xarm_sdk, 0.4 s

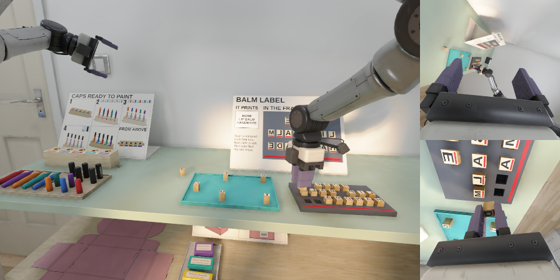R 217 -330 867, 0 1 -100, -83 -55 0, 19. L 224 327 1194, 62 -66 -42, 27 -32 91, 94. Base. Camera -434 -331 1151, 89 38 -27, 39 -92 0
right.set_servo_cartesian([217.3, -330.0, 867.1, -180.0, 0.4, -56.3])
right.set_gripper_position(170)
left.set_servo_cartesian([223.5, 327.0, 1194.0, 114.9, -1.2, 42.4])
left.set_gripper_position(850)
base.move(0.0, 0.0, 0.0)

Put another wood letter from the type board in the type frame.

right.set_servo_cartesian([213.3, -374.2, 855.3, -179.6, 0.1, -72.2])
right.set_gripper_position(89)
left.set_servo_cartesian([223.6, 327.4, 1194.2, 115.0, -1.3, 42.5])
base.move(-0.3, 0.1, 0.0)
